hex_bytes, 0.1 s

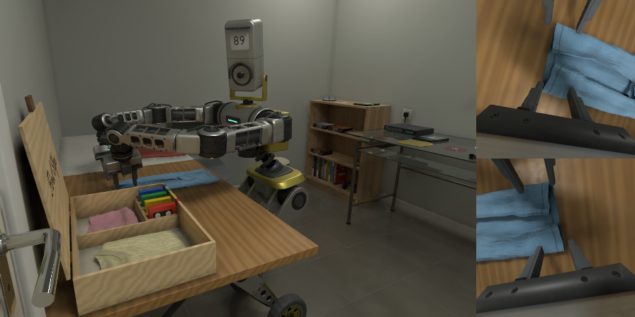R -461 383 1119, 25 93 -26, -85 8 -52, 48. L -386 379 1015, -11 93 35, 85 -9 51, 48. Base. Camera 423, 0 27 96, 100 -1 0

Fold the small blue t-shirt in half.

7FF8038057EE7FE82E9077FE7D98137FE7FE82590C800800800
